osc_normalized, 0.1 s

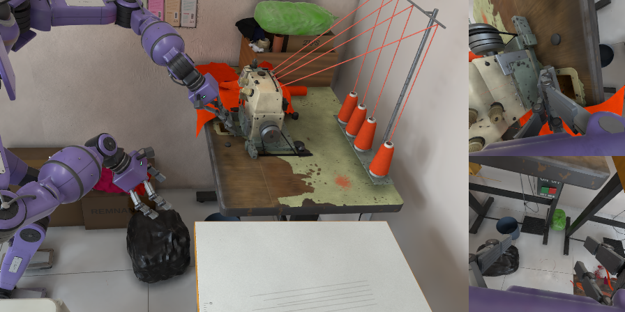R 570 -238 703, 69 -3 -73, -4 -100 0, 128. L 798 21 816, 67 -6 -74, -73 7 -68, 0. Camera 531 -1216 1640, 19 77 -62, 98 -16 11

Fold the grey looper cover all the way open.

[0.000, 0.000, 0.000, 0.000, 0.000, 0.000, -1.00, -0.018, 0.000, -0.019, 0.000, 0.000, 0.000, 1.00]
